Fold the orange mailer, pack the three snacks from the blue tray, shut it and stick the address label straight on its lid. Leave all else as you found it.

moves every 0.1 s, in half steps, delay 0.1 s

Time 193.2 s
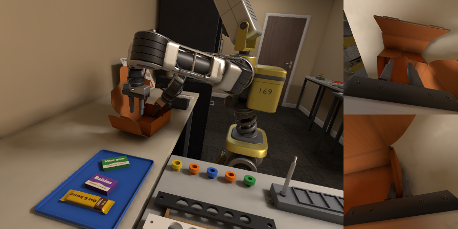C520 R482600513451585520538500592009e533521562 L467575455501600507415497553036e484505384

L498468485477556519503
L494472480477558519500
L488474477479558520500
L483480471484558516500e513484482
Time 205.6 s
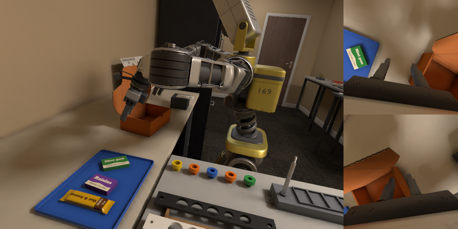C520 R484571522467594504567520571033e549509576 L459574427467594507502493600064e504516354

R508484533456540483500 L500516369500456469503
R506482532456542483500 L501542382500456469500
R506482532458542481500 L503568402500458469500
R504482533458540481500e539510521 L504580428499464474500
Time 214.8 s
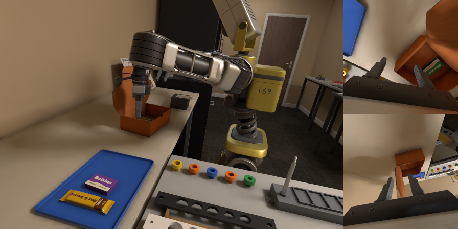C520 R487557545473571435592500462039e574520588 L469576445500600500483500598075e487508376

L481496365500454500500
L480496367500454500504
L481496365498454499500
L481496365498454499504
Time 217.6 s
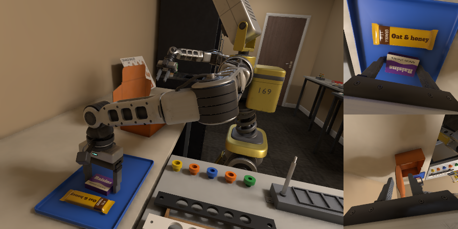C520 R487556545473571435592500462039e574520588 L457602366500600500407500537087e522525343

L500500500500500500497
L500500500500500500497
L500500500500500500497
L500500500500500500497
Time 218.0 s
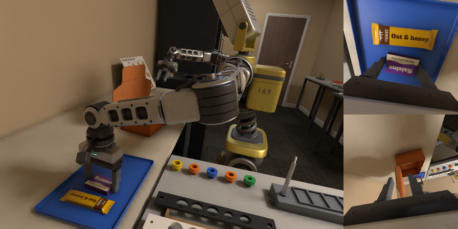C520 R487556545473571435592500462039e574520588 L457602366500600500407500537081e522525343

L500500500500500500497
L500500500500500500497
L500500500500500500497
L500500500500500500497
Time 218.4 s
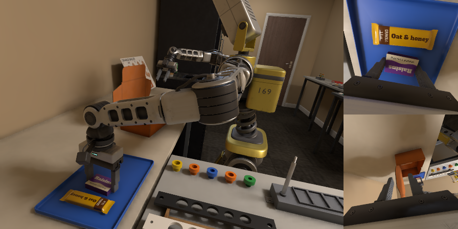C520 R487556545473571435592500462039e574520588 L457602366500600500407500537074e522525343

hold
L500500500500500500497
L500500500500500500497
L500500500500500500497
L500500500500500500497
L500500500500500500497
L500500500500500500497
L500494500500500500497
L500464504500500500497
L502428513500500500497
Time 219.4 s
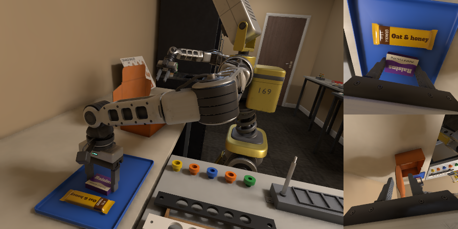C520 R487556545473571435592500462039e574520588 L457599367500600500407500537074e523525343

L504404535500500500497
L508402561500502500497
L509416590500502500497
L511436609500500500497
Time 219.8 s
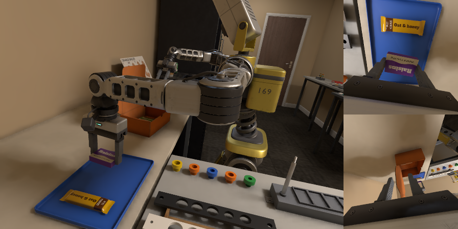C520 R487556545473571435592500462039e574520588 L459580379499600500407499537074e522524343

L516464621501500498497
L516488629
Re501500498 L515500630e428468545
L513502629
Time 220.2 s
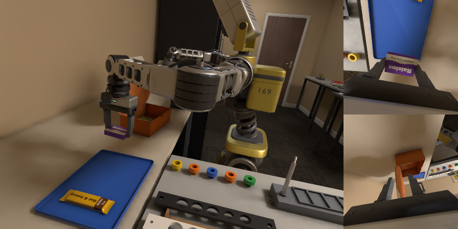C520 R487556545473571435592500462039e574520588 L462575405500600500407500538074e509519351

L513502629
L517504631500502500500
L514502632e425474586
L514502632e431474596
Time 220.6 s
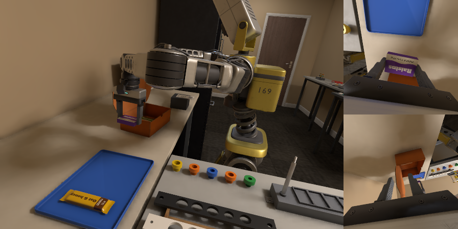C520 R487557545473571435592500462039e574520588 L465576433500600499408500538074e492513367

L513500629e438476607
L513502629
L514504628503500499497
L518508621502500501497
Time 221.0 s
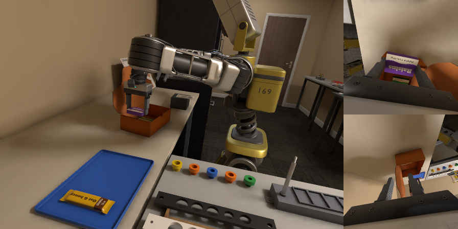C520 R487556545473571435592500461039e574520588 L469576460500600499408501538074e480510391

L520512603502502501497
L520516580502502501497
L514512543502500501497
L505506515500500500497
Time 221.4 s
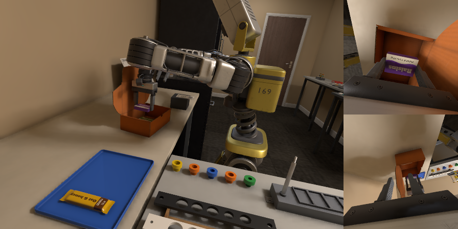C520 R487556545473571435592500462039e574520588 L473579478500600500408500539074e477511407

L500500500500500500497
L499500497500500500497
L498504499502500501497
L499536502502500501497e498512503
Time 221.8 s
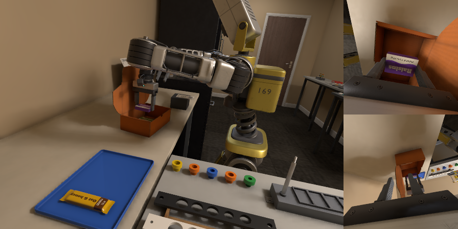C520 R487556545473571435592500462039e574520588 L473580478500600500408500539074e477511407

L501570503500502500497e496528511
L501586503e495536516
L500582500500500500497
L500566500500500500497
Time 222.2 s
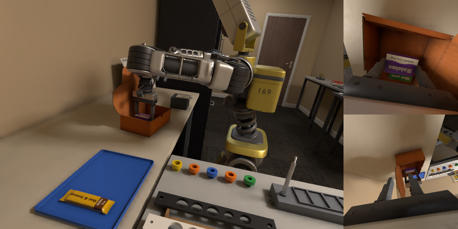C520 R487557545473571435592500461039e574521588 L473596478500600500408500539074e476518410

L500548500
L500524500
L500508500500500500509
hold
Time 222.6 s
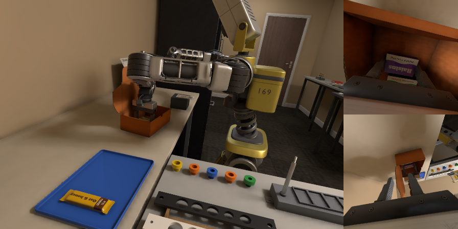C520 R487556545473571435592500461039e574521588 L473602478500600500408500539083e476522411

L500494500
L500462500
L499426497
L497398486
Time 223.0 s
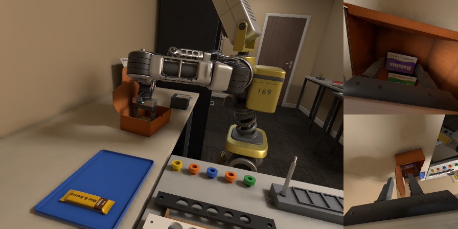C520 R487556545473571435592500462039e574521588 L473594478500600500408500539083e476518409

L497392470500496500497
L492418439500480500500
L487456408500462500496
L483484385498452499500e530488392
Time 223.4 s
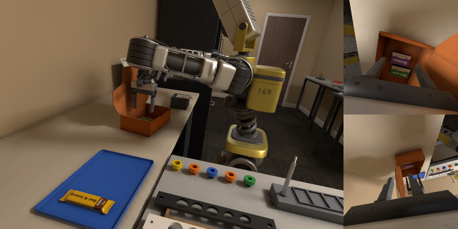C520 R487556545473571435592500462039e574521588 L471577466500600500403499526076e479510395

L481494372498450499500e540496387
L482496370500452500500e551506388
L482496370500452500497
L482496370498452499497
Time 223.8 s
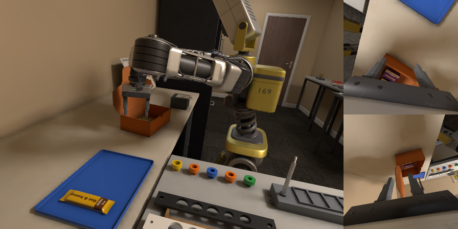C520 R487557545473571435592500462039e574521588 L467576439500600501400500490073e490511371

L482496370498454499497
L481496369498454499500
L481496369500452500497
L481496369499452502500
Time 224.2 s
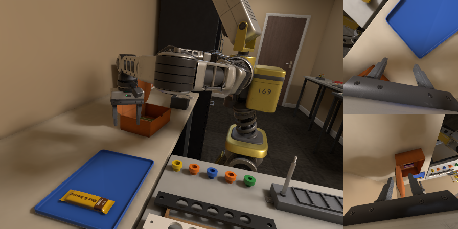C520 R487556545473571435592500462039e574520588 L463575411500600501410500457067e506517353

L482496370497452501497
L482496370498454499500
L482496370498454499497
L481500369498452499500
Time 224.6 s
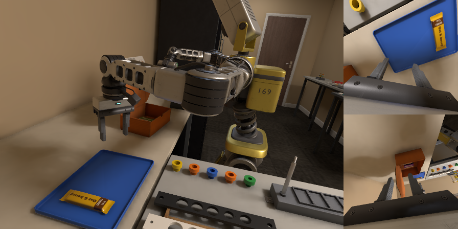C520 R487556545473571435592500462039e574520588 L459574384500600501430501429061e519523344

L481510372498450499496
L485538386499450502500
L487566406499452502500
L490576431497458501500
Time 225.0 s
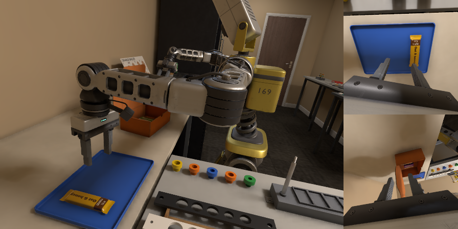C520 R487556545473571435592500462039e574520588 L455582359500600501460501408057e525525342

L491568453497468501500
L496542476499484502500
hold
L499500502500500500500
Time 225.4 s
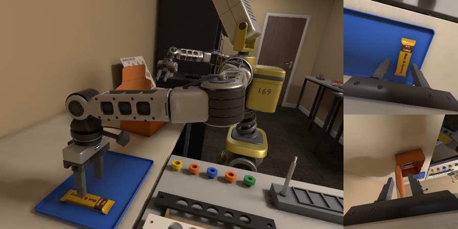C520 R487556545473571435592500461039e574520588 L454591353500600500474500403057e525525342

hold
hold
L493522491500496500500
L488542486500492500500
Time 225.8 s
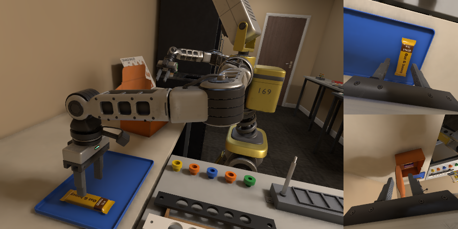C520 R487556545473571435592500462039e574520588 L454593352500600500475500403057e524525342

L491552488500492500500
L496546495
L500530500
L499510502500502500497
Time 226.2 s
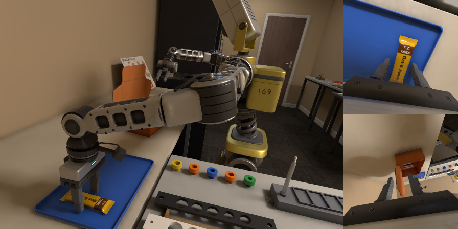C520 R487556545473571435592500462039e574520588 L453602351500600500479500402057e521525344

L500500500
L500500500500500500497
L500500500500500500497
L500500500500500500497
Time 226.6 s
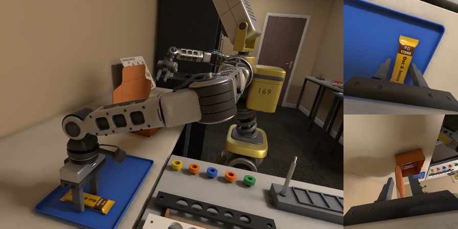C520 R487556545473571435592500462039e574520588 L452602351500600500478500402051e521525344

L500500500500500500497
L500500500500500500497
L500500500500500500497
L500500500500500500497
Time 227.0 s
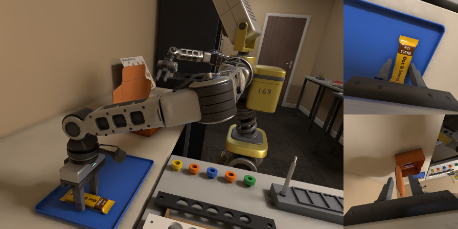C520 R487556545473571435592500462039e574520588 L452602351500600500478500402045e521525344

L500500500500500500497
L500500500500500500497
L500500500500500500497
L500500500500500500497
hold
L500500500500500500497
L500500500500500500497
L500500500500500500497
L500500500500500500497
L500494500500500500497
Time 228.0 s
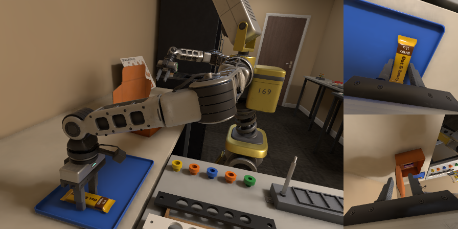C520 R487556545473571435592500462039e574520588 L452602351500600500478500402040e521525344

L502464504500500500497
L503430511500502500497
L504412528500514500497
L506414548500528500497
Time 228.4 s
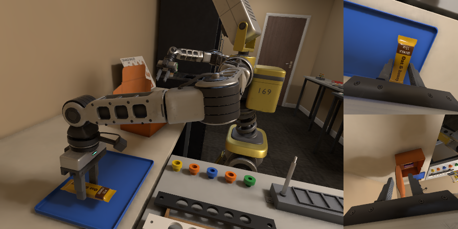C520 R487556545473571435592500462039e574520588 L453590354500600500474500403040e524525343

L511420574500540500497
L515430595500548500497
L518452614500550500497
L518476625501550498497
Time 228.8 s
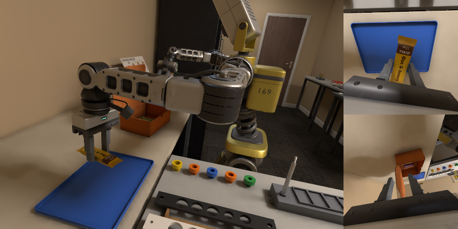C520 R487556545473571435592500462039e574520588 L456575373499600500445499417040e522524343

L519492631501550498497
L519496631501550498497
Re501500498 L519496631500548500497e439478536
L518496630500548500497e435474542
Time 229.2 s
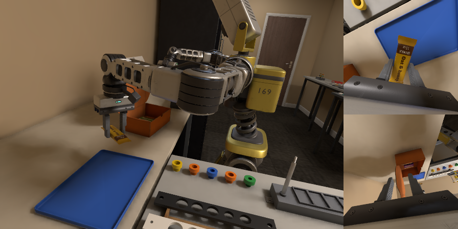C520 R487556545473571435592500462039e574520588 L460574400500600499418499442040e511521349

L519496628501548498497e428476554
L519498628501548498497e426476565
L519498631503548499497
L520496629502548501497
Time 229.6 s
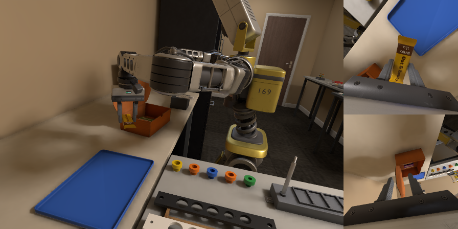C520 R487556545473571435592500462039e574521588 L465573428500600499403500474040e495515363

L520496629502548501497
L518496630501548498500
L518496630501548498500e446484612
L519496628502548501500
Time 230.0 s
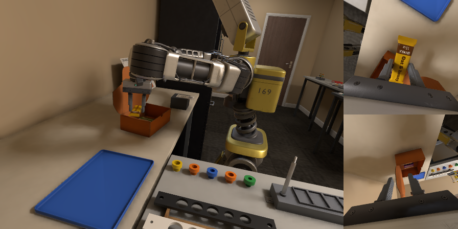C520 R487556545473571435592500461039e574521588 L469573455501600499400501510040e482512385

L521498625502544501500
L523504621500540500500
L522510602500528500500
L522516579502514501500
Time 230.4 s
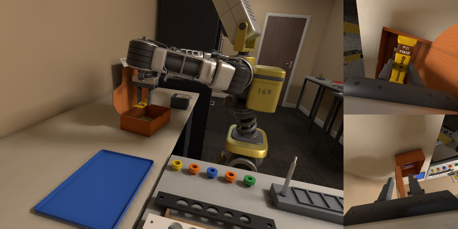C520 R487556545473571435592500462039e574521588 L474573480500600499407501537040e477512409

L514512543502504501497
L505506515502500501497
L498500499503500499497
L499500497501500498497
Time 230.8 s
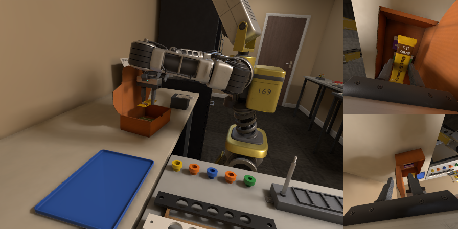C520 R487556545473571435592500462039e574521588 L476575486500600500408500539040e477513414

L500500500500500500500
L500500500
L500498500500500500497
L500498500500500500497
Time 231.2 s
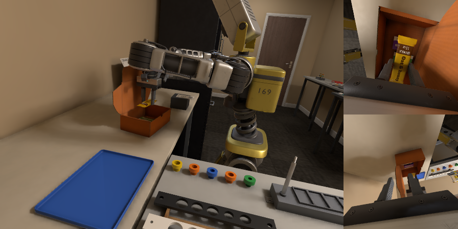C520 R487556545473571435592500462039e574521588 L476575486500600500408500539040e477513414

L500500500500500500497
L500506500500500500497
L500536500500500500497
L501568503500500500497
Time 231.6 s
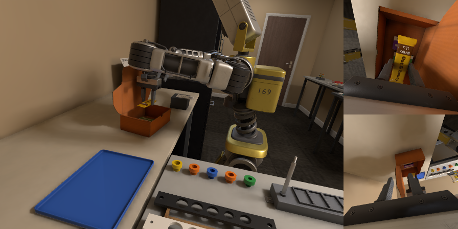C520 R487556545473571435592500462039e574521588 L476578486500600500408500539040e477514414

L501586503e497534512
L501584503
L500568500500500500497
L500548500500500500497
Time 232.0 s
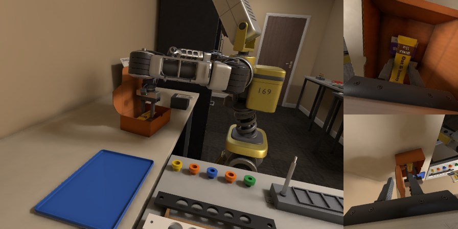C520 R487556545473571435592500462039e574521588 L476595486500600500408501539040e476522416

L500524500502500501497
L500506500502500501507
L500500500500500500500
hold
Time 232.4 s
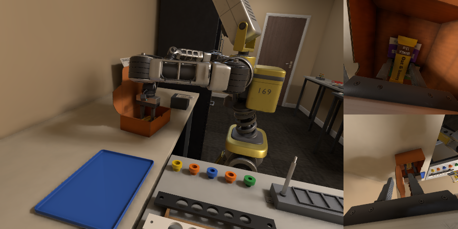C520 R487556545473571435592500462039e574521588 L476598486500600500408500539047e476524416

hold
L500494500
R496498495501500498500 L500462500
R491498492504500498500 L499428495
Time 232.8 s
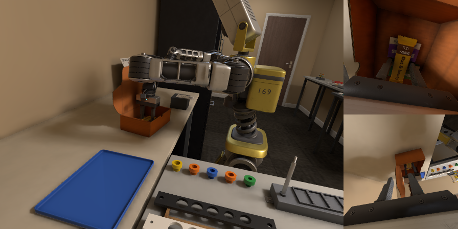C520 R487556545473571435592500461039e573521588 L476595486500600500408500539047e476522416

R487496490507500497500 L497406475504500498500
R487496490507500497500 L493404449509500496500
R487496487507500497500 L488424418516500493500
R487496487507500497500 L487450394522500490497
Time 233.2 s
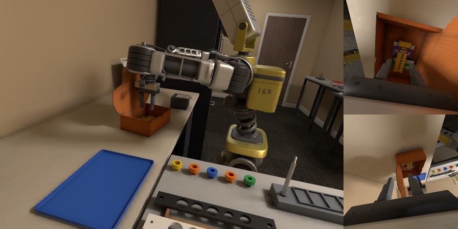C520 R484556543475575439592500462039e569519587 L474576476503600507408500539047e477515401

R485494486507500497500 L487466382524500487500
R485494486507502497500 L485468381523500488497
R485496486507502497500 L480466385523498488500
R486496489507500497500 L468462394524498487500e571506398
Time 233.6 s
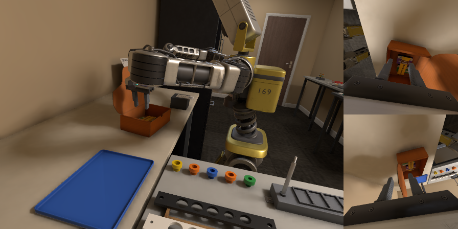C520 R481555540476578442592499461039e565517585 L471569452511596525408500539043e489518370

R486496489 L436454431527500486500
R487496490504500498500 L406446474526500488497
R488498493504500498500 L393448508523500488500
R491498492504500498500 L396454526522500490500
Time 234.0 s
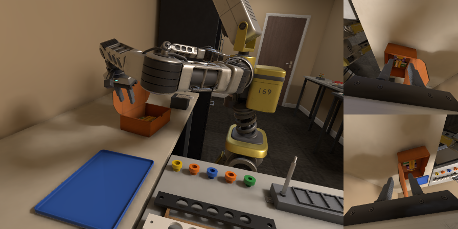C520 R478554538478581445592499461039e561516583 L454558443520588543408502539040e491518367

R491498492504500498500 L419468538519500492500
R492496493504500498500e486486492 L444482543515500495500
R496498495503500499500 L470492531508500498500
hold
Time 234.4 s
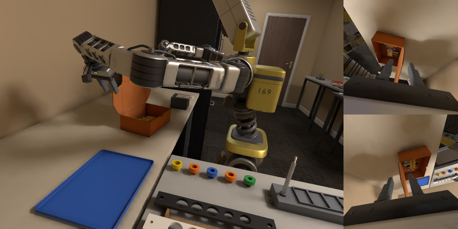C520 R477553536479582447592498461039e558514582 L441553451524582552408502540040e484518378

hold
L500502500
hold
hold
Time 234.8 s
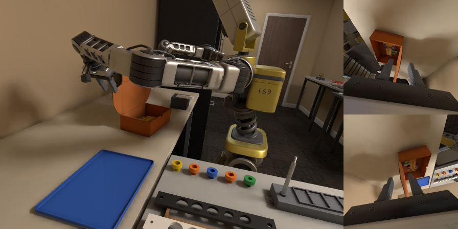C520 R477553536479582447592499461039e558514582 L441553451524582552408502539040e484518378

R489522475500500500491 L511522525500500500489
R477542449500500500483 L520542547500500500482
R475552441 L522550553
R479542450502500501478 L518542544500498500478
